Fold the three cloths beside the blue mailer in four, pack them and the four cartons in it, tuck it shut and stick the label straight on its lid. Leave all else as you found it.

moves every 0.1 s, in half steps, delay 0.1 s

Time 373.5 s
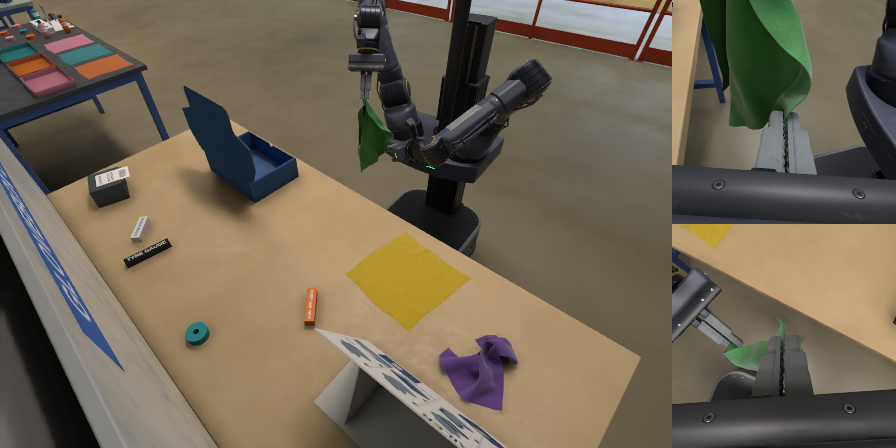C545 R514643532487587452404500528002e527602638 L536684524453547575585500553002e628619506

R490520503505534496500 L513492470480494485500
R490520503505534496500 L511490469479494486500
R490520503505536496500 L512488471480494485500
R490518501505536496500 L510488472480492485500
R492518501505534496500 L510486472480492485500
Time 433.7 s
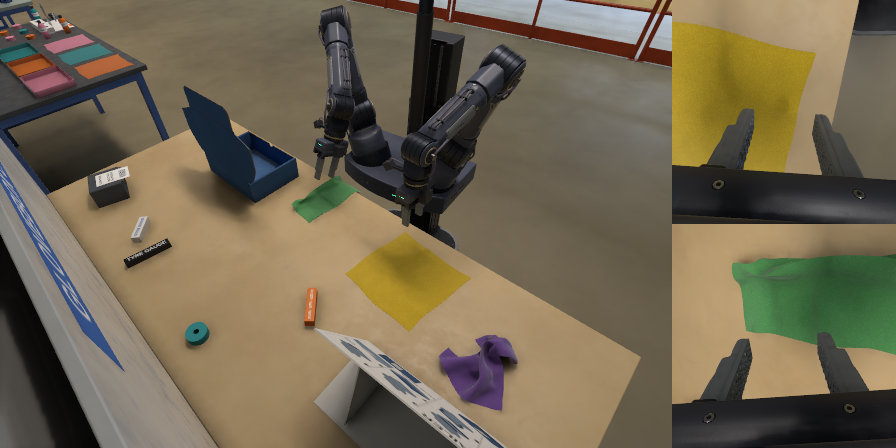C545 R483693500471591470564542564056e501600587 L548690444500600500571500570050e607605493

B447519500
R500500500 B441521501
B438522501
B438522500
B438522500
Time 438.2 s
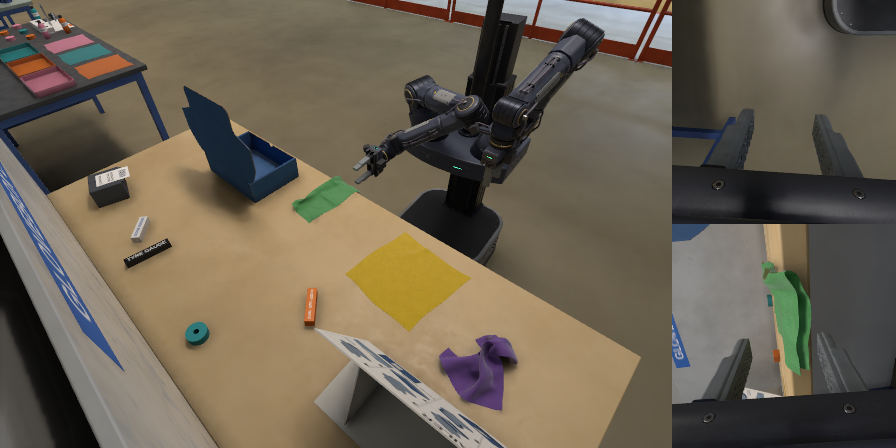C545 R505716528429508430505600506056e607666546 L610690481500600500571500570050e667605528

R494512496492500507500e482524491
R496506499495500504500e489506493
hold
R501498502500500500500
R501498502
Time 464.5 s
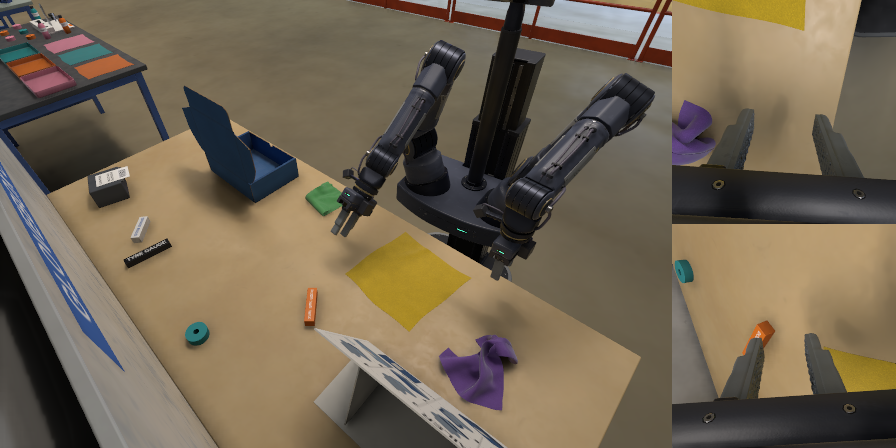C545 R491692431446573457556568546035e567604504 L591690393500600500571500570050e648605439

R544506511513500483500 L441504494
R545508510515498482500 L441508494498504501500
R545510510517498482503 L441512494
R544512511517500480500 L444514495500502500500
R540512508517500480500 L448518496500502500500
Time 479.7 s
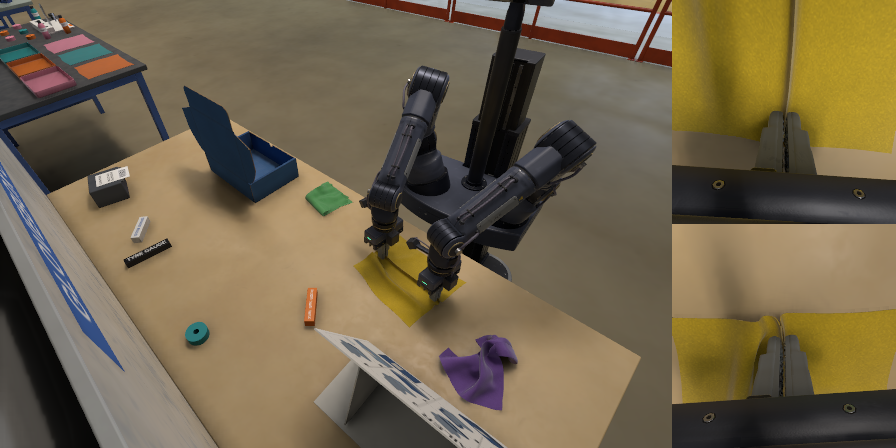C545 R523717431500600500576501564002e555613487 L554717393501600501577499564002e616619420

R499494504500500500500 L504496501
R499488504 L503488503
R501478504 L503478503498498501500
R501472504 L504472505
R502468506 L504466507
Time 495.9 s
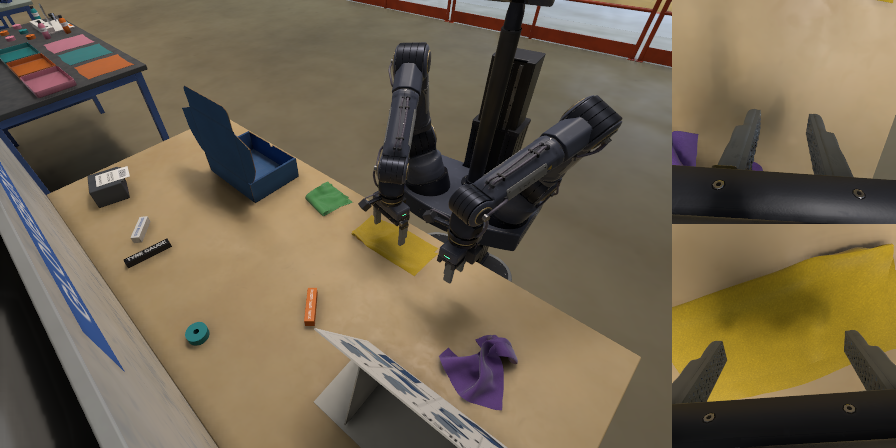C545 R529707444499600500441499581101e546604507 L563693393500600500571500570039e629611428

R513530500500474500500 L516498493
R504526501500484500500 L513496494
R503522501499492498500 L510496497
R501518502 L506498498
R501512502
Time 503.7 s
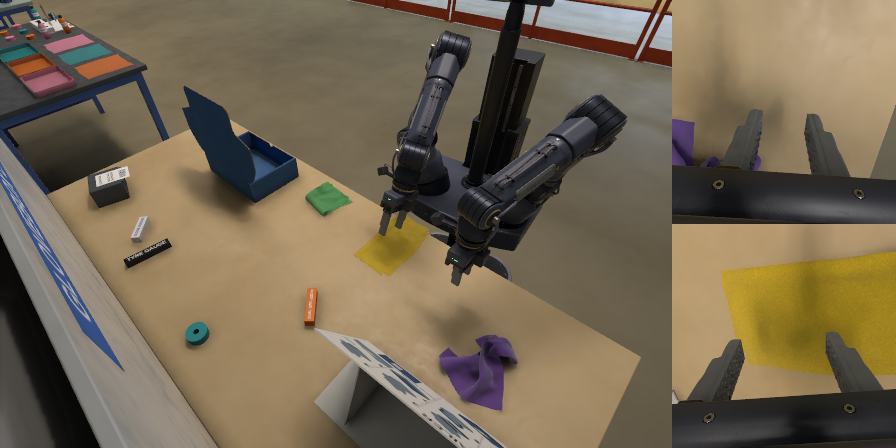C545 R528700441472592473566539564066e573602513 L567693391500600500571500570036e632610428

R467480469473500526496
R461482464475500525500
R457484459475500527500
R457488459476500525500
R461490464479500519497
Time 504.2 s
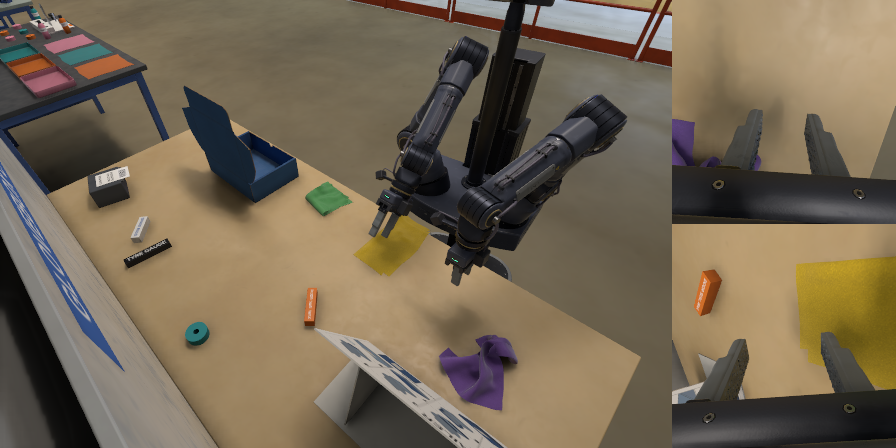C545 R518696431451574453553567552062e584605510 L567693391500600500571500570036e632610428

R470492474485500513500
R482494485490500509500
R492496494
hold
hold
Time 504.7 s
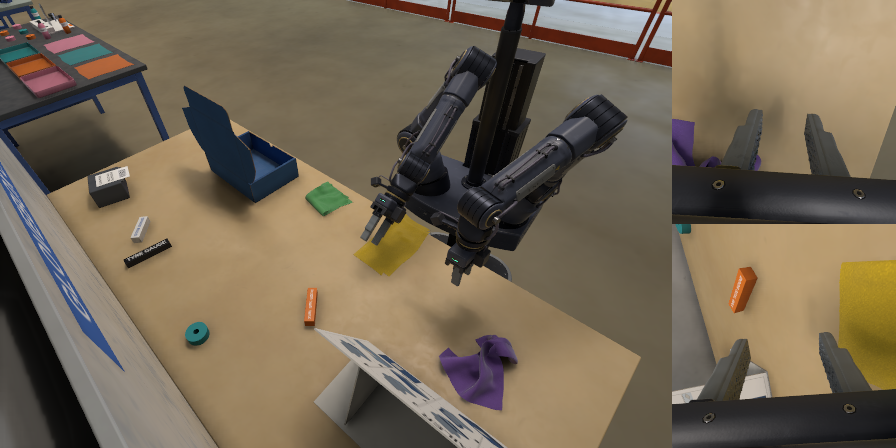C545 R512694425445564447546577545059e587609502 L567693391500600500571500570036e632610428

hold
B498501500
B491504500
B480509500
B470514499
B460518499
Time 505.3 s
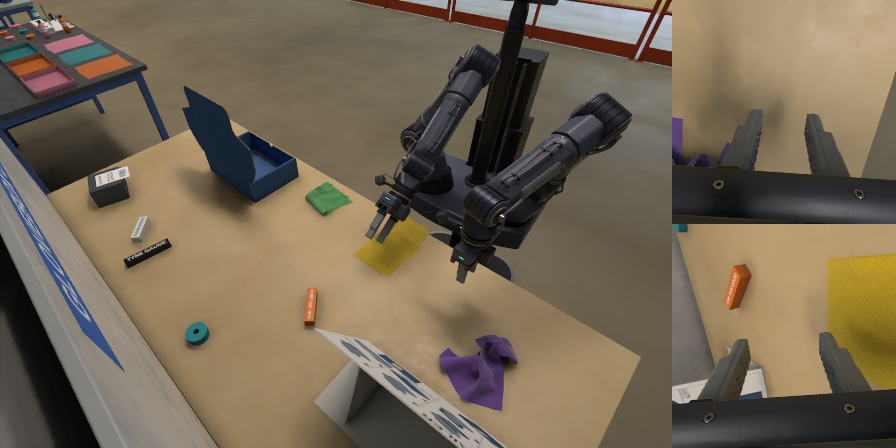C545 R519694429445564447546577545059e595609506 L574693395500600500571500570036e640610432

B453521499
B447524499
B444526499
B442527499
B442527499
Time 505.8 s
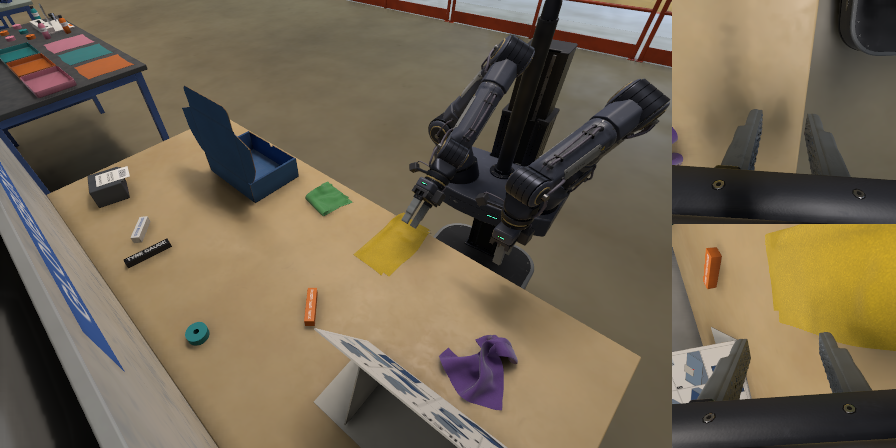C545 R545694442445564447546577545059e617609517 L600693407500600500572500570036e662610443

B442526499
B444525499
B452522499
B458519499
B467515499
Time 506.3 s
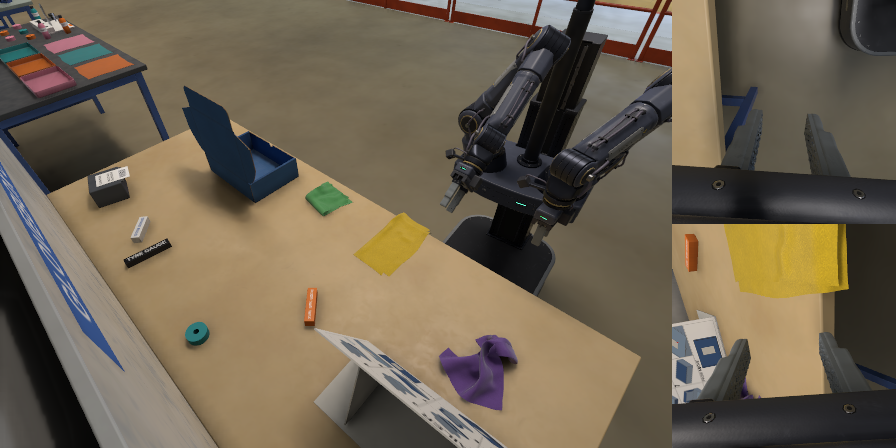C545 R573694456445564447546577545059e647609531 L628693421500600500572500569036e691610457

B476511499
B487506500
hold
hold
hold
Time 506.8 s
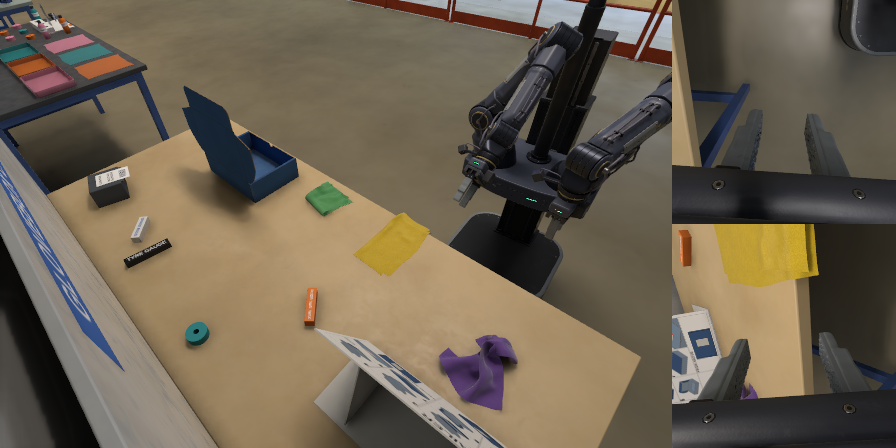C545 R581694461445564447546577545059e657609537 L636693426500600500572500569036e701610462

hold
hold
hold
hold
R497502505499500503500
R492506509495500504500
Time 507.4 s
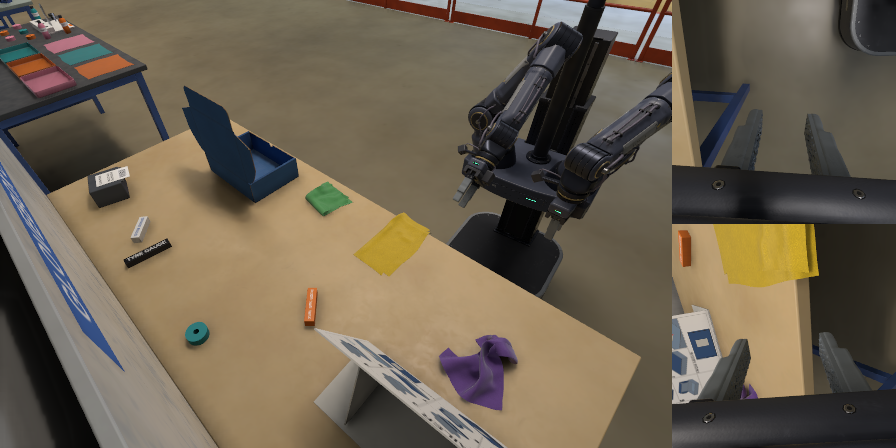C545 R581694461444564447546577544059e658610537 L636693426500600500572500569036e701610462

R486514515492500507500
R482522521489500512500
R475528525484500516500
R469532527481500519500
R469534527479498519500
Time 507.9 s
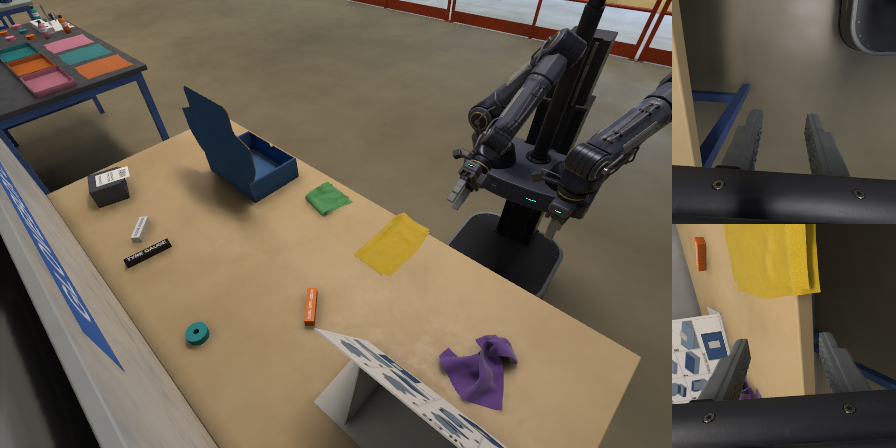C545 R577699465439554442539584538059e660613531 L636693426500600500572500569036e701610462

R470532524480498521497
R471530522480500521500e506578414
R473530521480500521500e501590413
R476530518479498519500e494598418
R478530516479498519500
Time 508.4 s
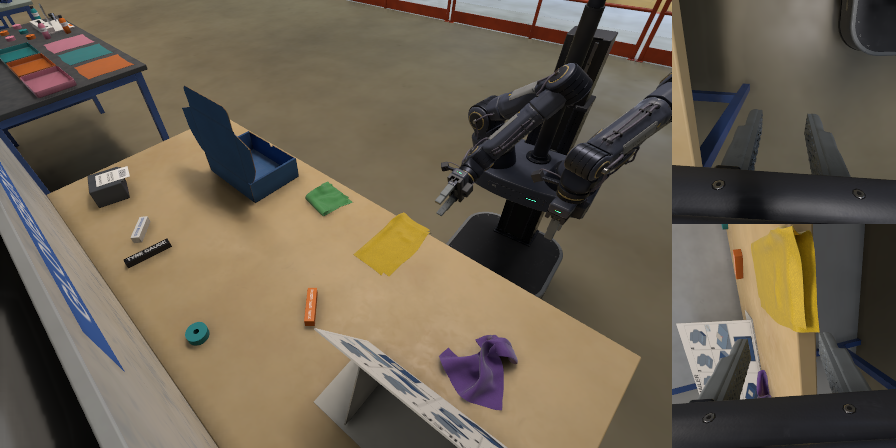C545 R569708471431530434521595521056e660631509 L636693426500600500572500569036e701610462

R477528512478500522500
R475528508480500521500
R474526504480500521500
R475522500479500519500
R474516492483500518500e477580476
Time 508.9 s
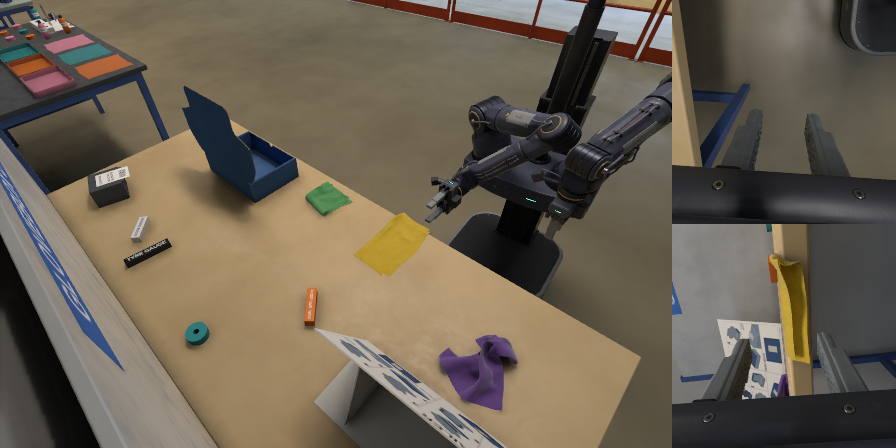C545 R562717473429503430502600502056e655660492 L636693426500600500572500569036e701610462

R471510482484500516500e477564482
R468504473489500510500e471538488
R467502469492500509500e472522490
R473500475496500506500e481514494
R484498484497500503500
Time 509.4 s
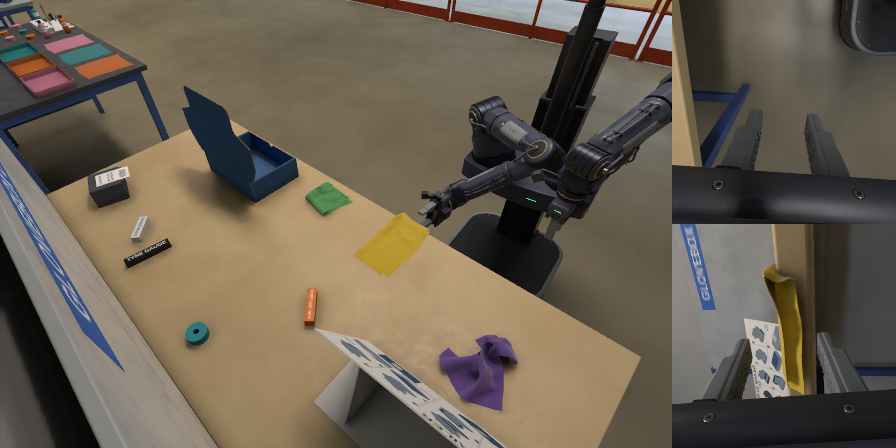C545 R553720467430484431488599489056e647675488 L636693426500600500572500569036e701610462

R494498494
hold
R501498502
hold
hold
hold
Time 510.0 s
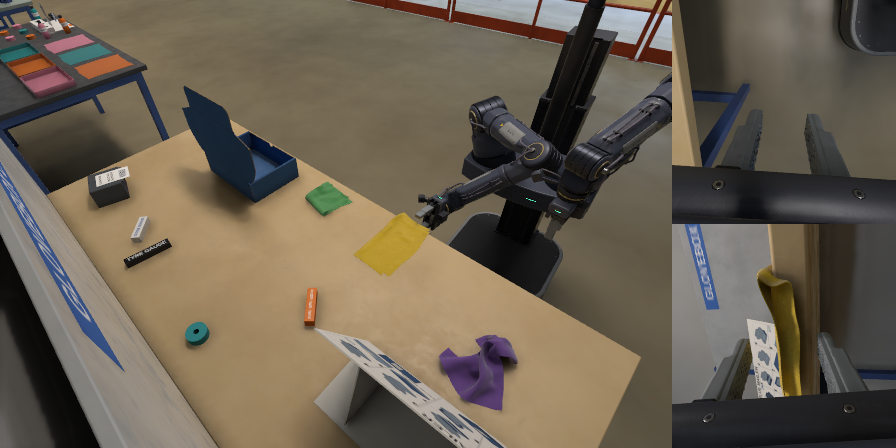C545 R552719465430483431487598488056e647675487 L636693426500600500572500569036e701610462

R500494500499500498489
R500492500499500498479
R503492503
R504494505500500500469
R504494505501500497500
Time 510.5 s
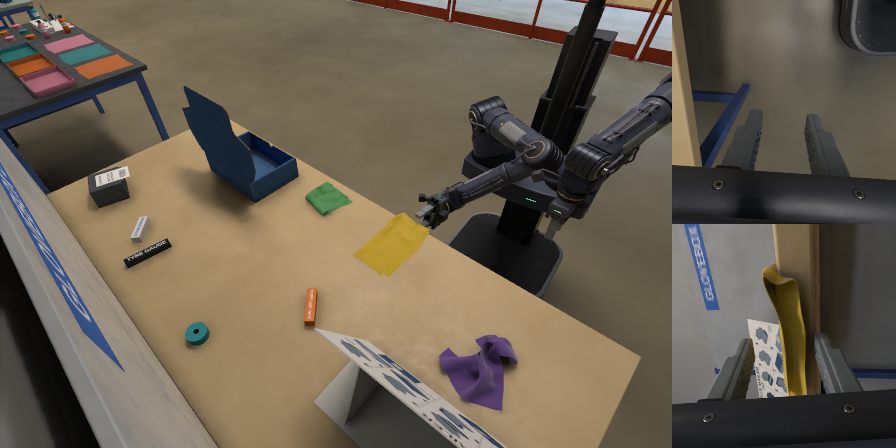C545 R552718465430483431488599488044e647674488 L636693426500600500572500569036e701610462

R502494506504500494480
R501494504508500493500
R498496501510500491494
R496498499510500491500
R494498496510500491490e504478505
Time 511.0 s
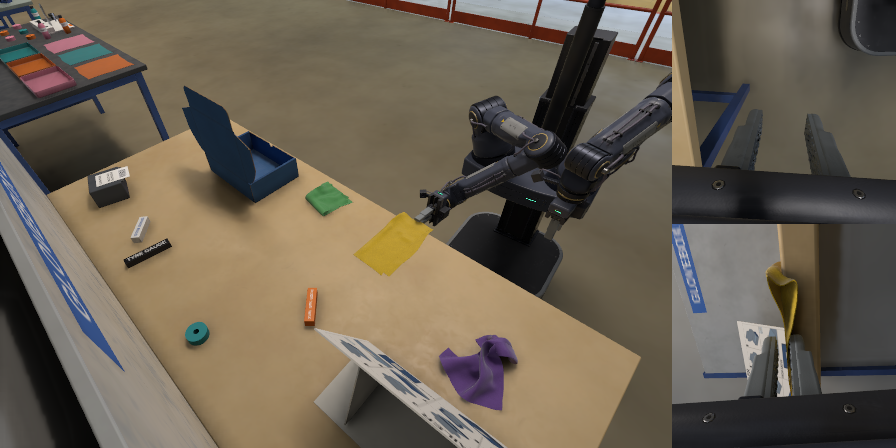C545 R552717465429493430495600495010e648667489 L636693426500600500572500569036e701610462

R494498496508500491500
R495498497506500494500
R496500499
R497498499
hold
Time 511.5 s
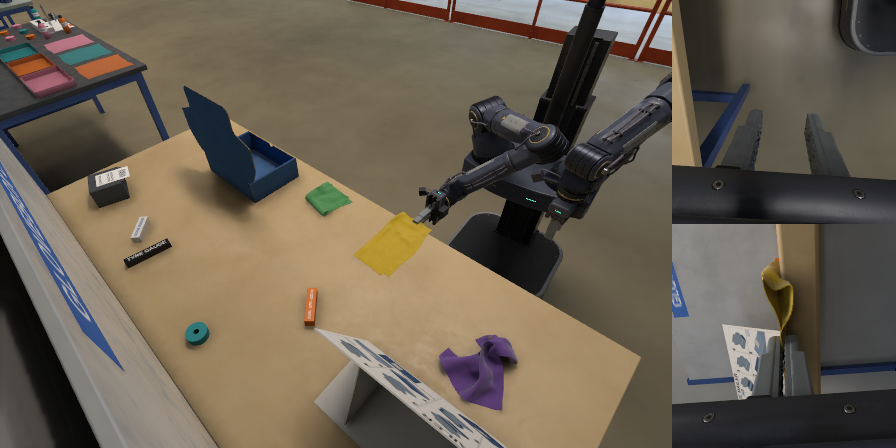C545 R551717464429500430500600500002e648664489 L636693426500600500572500569036e701610462

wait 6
R499498504
hold
hold
hold
R501496502499500498500
R501494502501500497500
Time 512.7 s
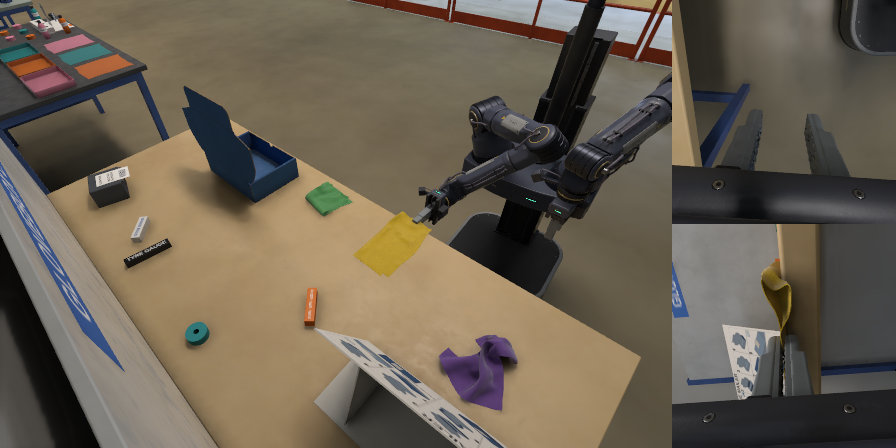C545 R551717464429500430500600500002e648663490 L636693426500600500572500569036e701610462

R501488502503500497500
R501484502503500497500
R501478502504500494500
R501474502506498494500
R501466502508498493500
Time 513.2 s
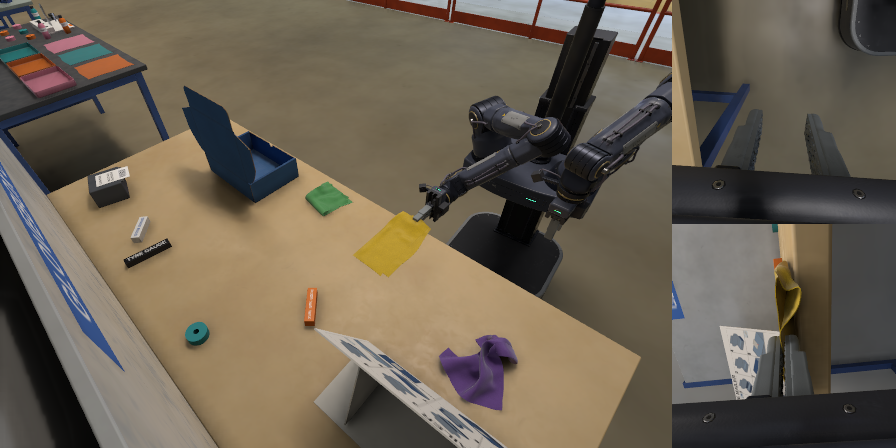C545 R551714464429504430503600502002e648658491 L636693426500600500572500569036e701610462

R501464502508500491500e508446525
R501460504508500491500e509442529
R503460503510500491500e507438534
R503458503508500491500
R501458504508500491500
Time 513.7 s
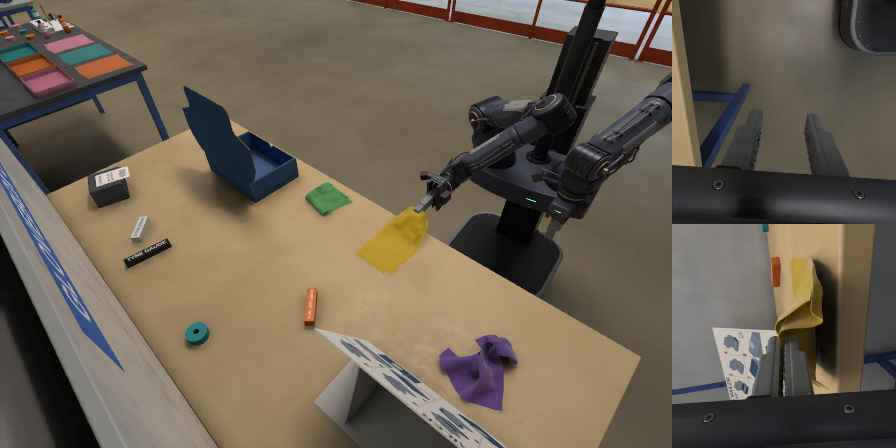C545 R551704464430515430511599510002e650642498 L636693426500600500572500569036e701610463

R501458504508500493500
R501456504508500493500
R501458504508500491500e501446548
R501460504508500491500e500450551
R504458505508500493500
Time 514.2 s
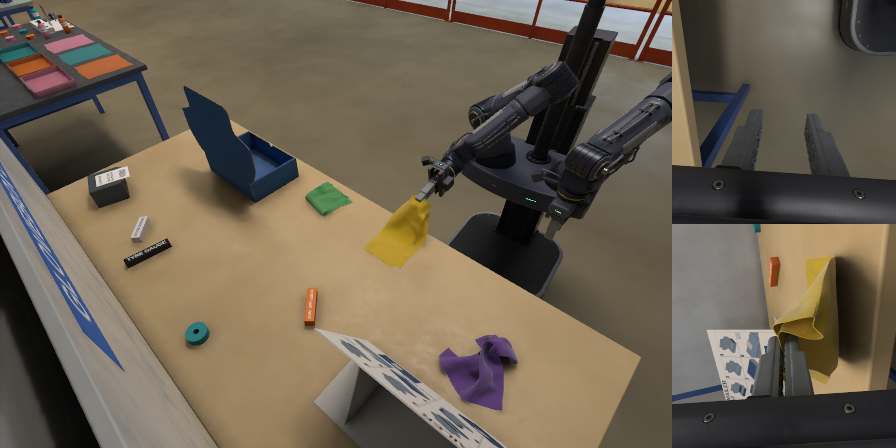C545 R552692465432527432519596519002e650622514 L636693426500600500572500569036e701610462

R504458505506500494500
R504458505506500492500
R504458505508500491500
R505456509508500493500
R508454510506500494500
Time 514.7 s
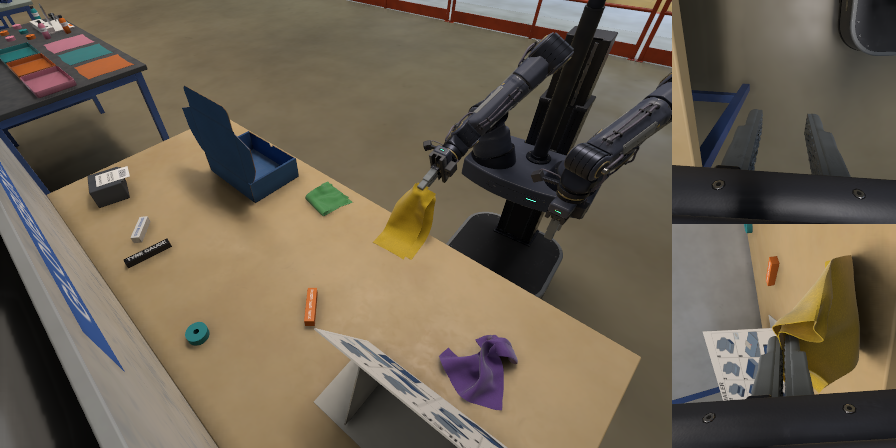C545 R553682466434535434526594525002e648611528 L636693426500600500572500569036e701610462

R510456511506500492500
R511454513508500491500
R513458515508500493500
R516464516508500493500
R516472518506500494500
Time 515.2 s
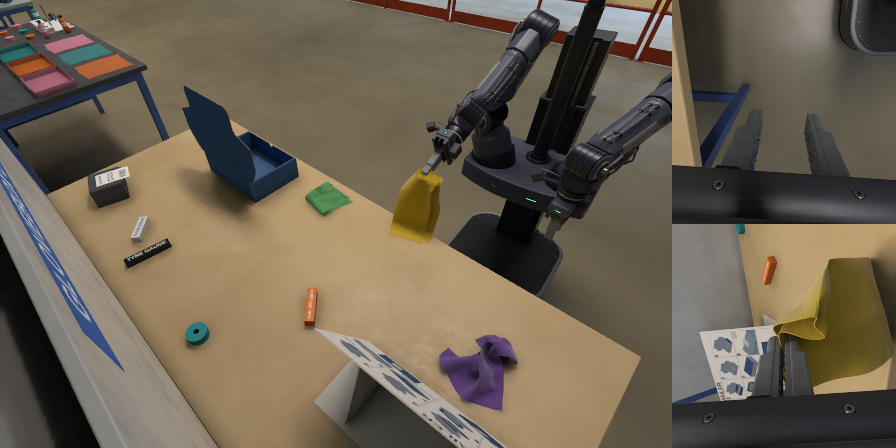C545 R555670468437544437532590531002e643602548 L636693426500600500572500569036e701610462

R517482520506500494500
R519486521504500494500
R519490521505502496500
R519494519503502497500
R516496516503500497500
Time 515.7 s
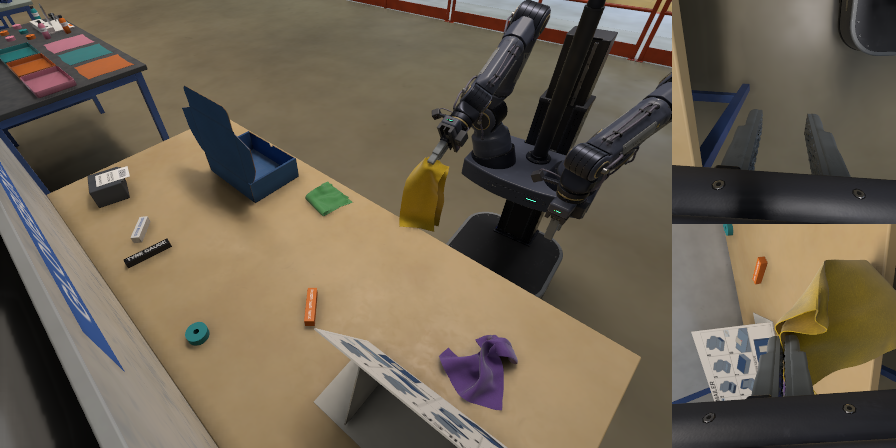C545 R560665473439551440537586536002e643599561 L636693426500600500572500569036e701610462

R510498511
R507498508
hold
hold
hold
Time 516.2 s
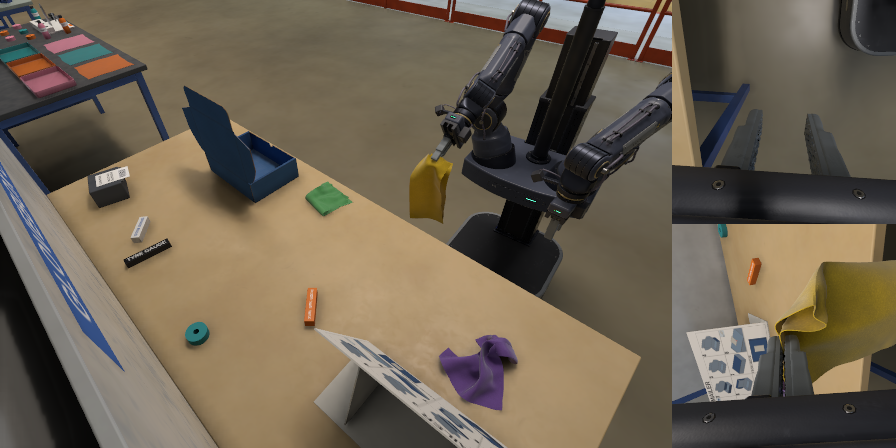C545 R563665476440553440538585537002e644599565 L636693426500600500572500569036e701610462

hold
hold
hold
hold
hold
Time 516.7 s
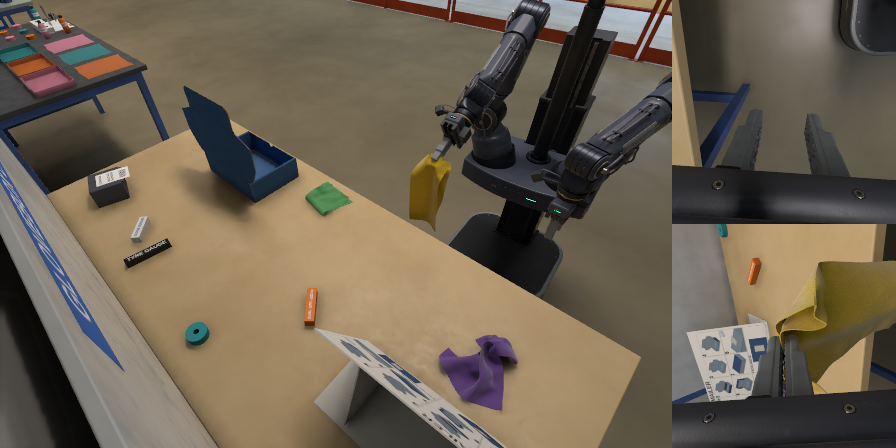C545 R563665476440553440538585537002e644599565 L636693426500600500572500569036e701610462

hold
hold
hold
hold
hold
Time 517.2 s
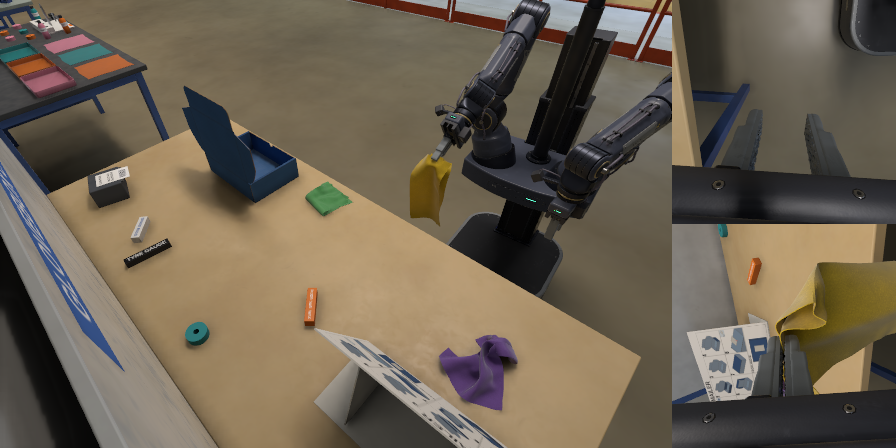C545 R563665476440553440538585537002e644599565 L636693426500600500572500569036e701610462

hold
hold
hold
hold
hold
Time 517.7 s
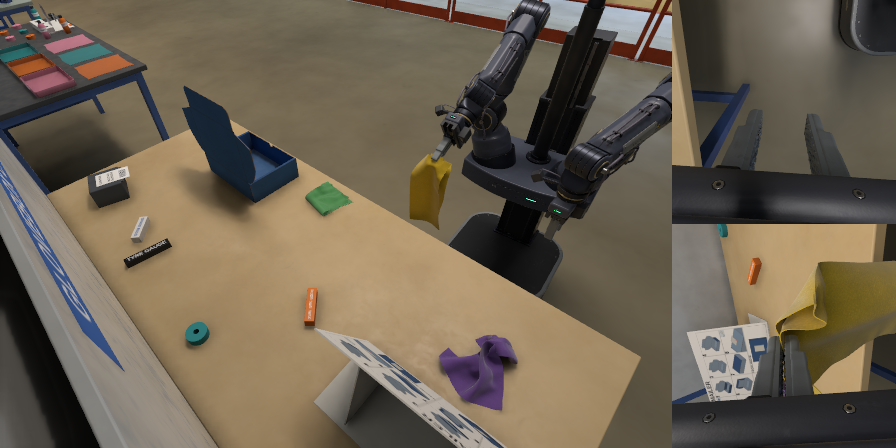C545 R563665476440553440538585537002e644599565 L636693426500600500572500569036e701610462

hold
hold
hold
hold
hold
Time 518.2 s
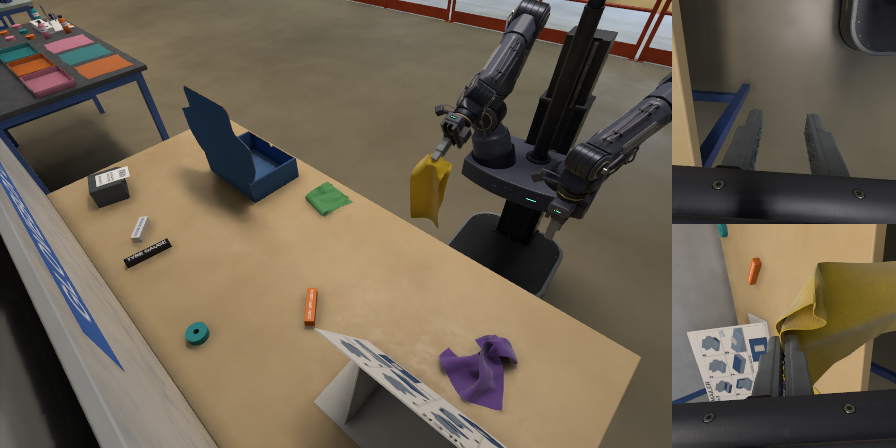C545 R563665476440553440538585537002e644599565 L636693426500600500572500569036e701610462

hold
hold
hold
hold
hold
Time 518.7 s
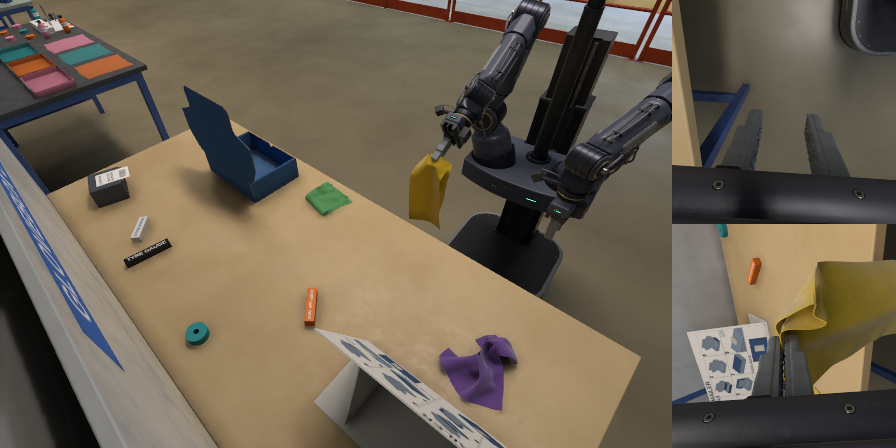C545 R563665476440553440538585537002e644599565 L636693426500600500572500569036e701610462

hold
hold
hold
hold
hold
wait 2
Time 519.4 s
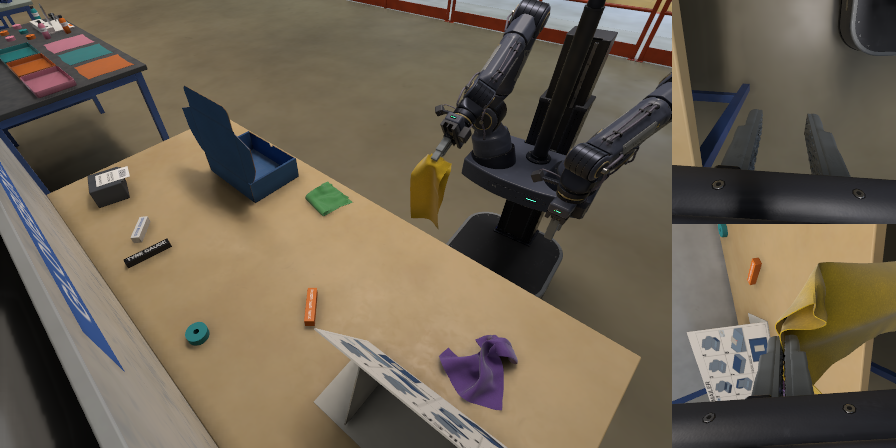C545 R563665476440553440538585537002e644599565 L636693426500600500572500569036e701610462

R499498498
R496500495
R492500494
R489502493
R490502489
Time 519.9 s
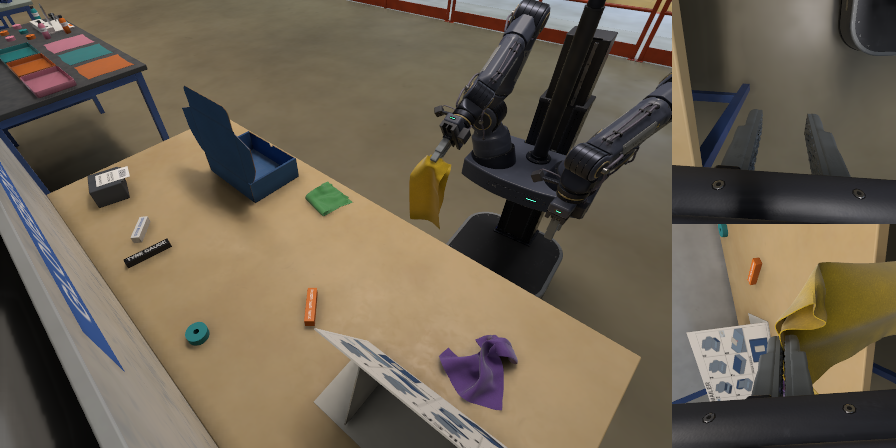C545 R561665474440553440538585537002e642599562 L636693426500600500572500569036e701610462

R487502485
R482502485
R482502483
R480502477
R477504476
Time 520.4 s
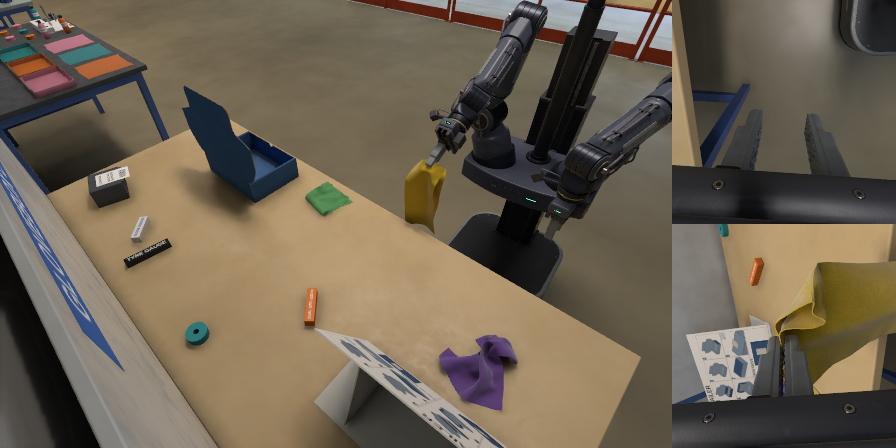C545 R557666470440553440538585537002e639599558 L636693426500600500572500569036e701610462

R476504478
R476502478
R478502478
R477502476
R475502476
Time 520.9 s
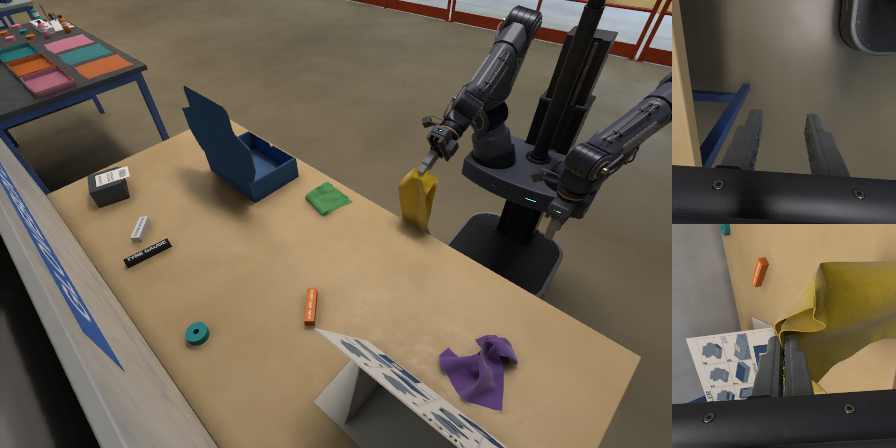C545 R550667463440553440538585537002e632600550 L636693426500600500572500569036e701610463

R476502478
R476502478
R476504478
R476504478
R479506480
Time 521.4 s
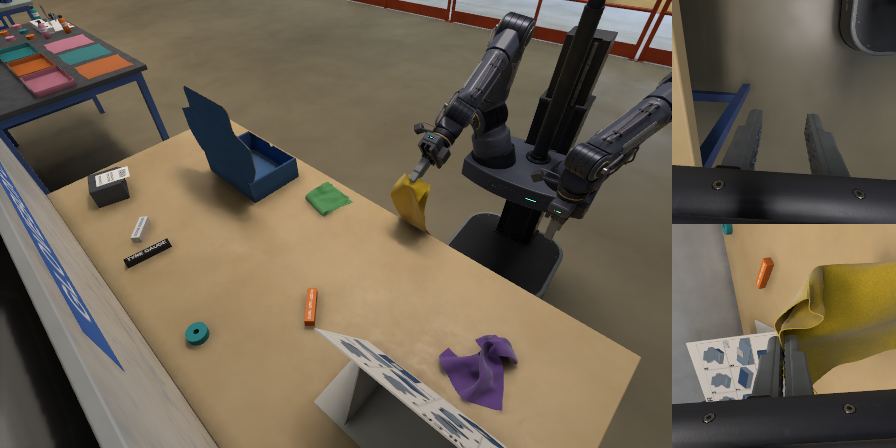C545 R543669456440553440538585537002e624603543 L636693426500600500572500569036e701610463

R479510482
R479516482499500503500
R481516481
R483518480
R479520482
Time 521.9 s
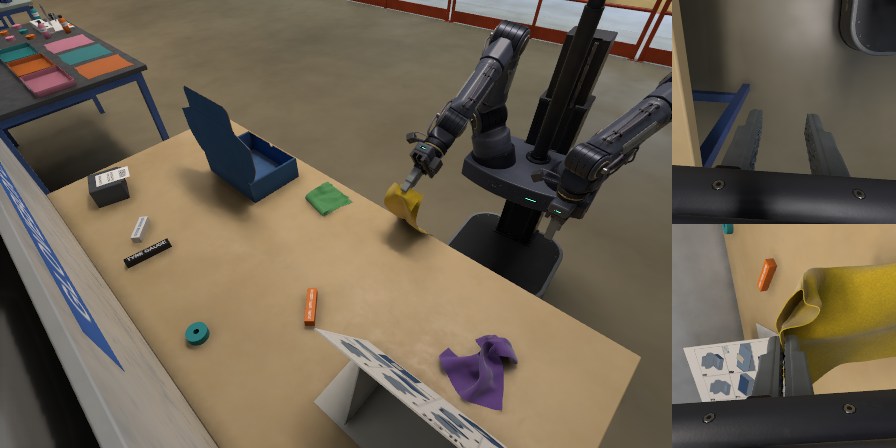C545 R537672450439552440537585537002e620606537 L636693426500600500572500569036e701610463

R479522482498500501500
R481520481
R482518483
R480518483
R481518481
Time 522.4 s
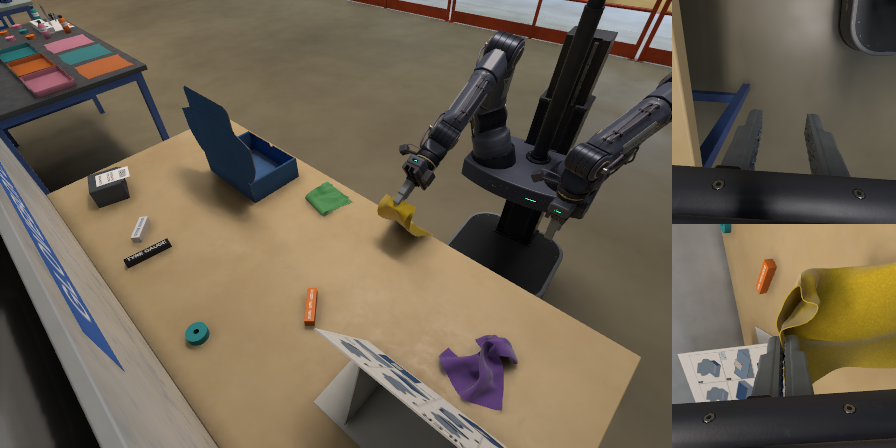C545 R532678444439552440537586536002e615610530 L636693426500600500572500569036e701610463

R481518481498500501500
R482518483
R482518483
R484516484499500503500
R486516488
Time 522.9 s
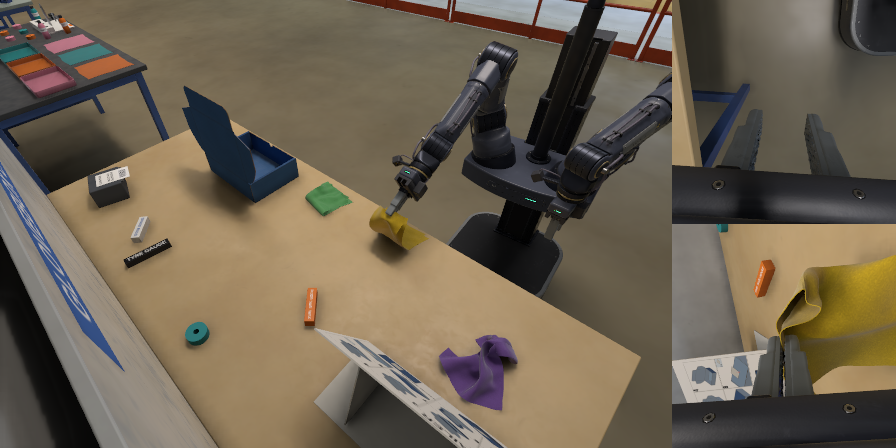C545 R526684439439551440537586536002e610615524 L636693426500600500572500569036e701610463

R488512489
R489510491
R492508494
R494506496
R497502497
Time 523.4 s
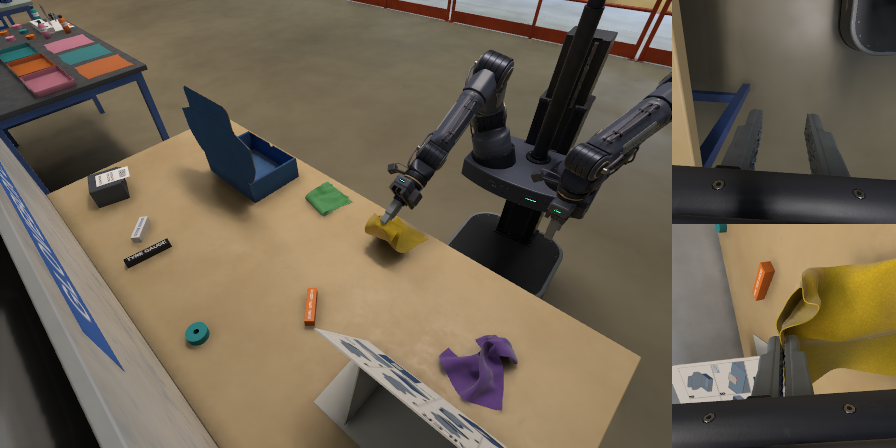C545 R523687436438550439536586535002e607619520 L636693426500600500572500569036e702610463

R499500498
R500500500
hold
hold
hold
